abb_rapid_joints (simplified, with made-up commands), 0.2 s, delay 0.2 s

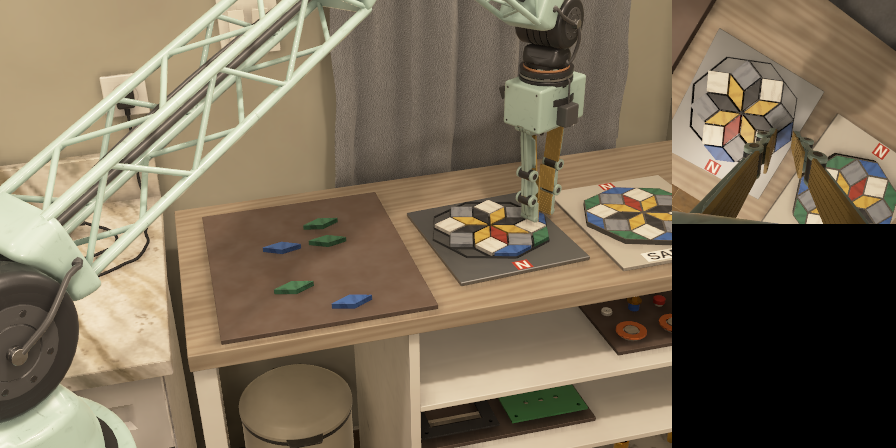R joints -15 65 58 0 57 -80, 1023 260 42, 0 0 -100, 100 7 0, 31. Torso joints 151. Camera -43 -733 792, 47 74 -48, 83 -56 -6
MoveAbsJ [-14.6,64.6,58.0,0.2,57.5,-79.5], v10, fine, tool0;
g_MoveTo 30.7;
Set_torso [151.3];

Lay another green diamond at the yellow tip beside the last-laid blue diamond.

MoveAbsJ [-15.3,61.6,61.0,0.2,57.3,-79.8], v150, fine, tool0;
g_MoveTo 36.0;
